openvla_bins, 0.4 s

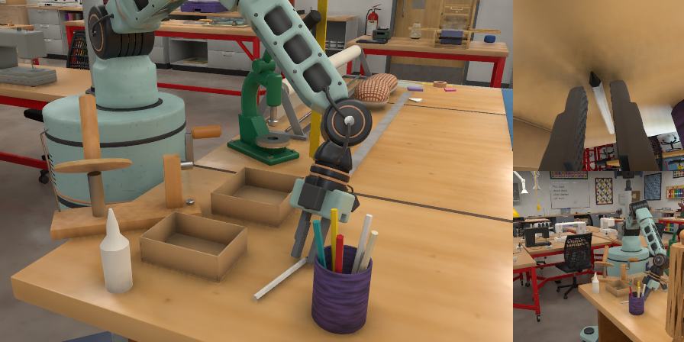R 71 147 746, -30 95 -1, 78 24 -57, 18. Camera 415, 1 -93 -37

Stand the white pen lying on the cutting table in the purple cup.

127 131 128 128 128 128 28
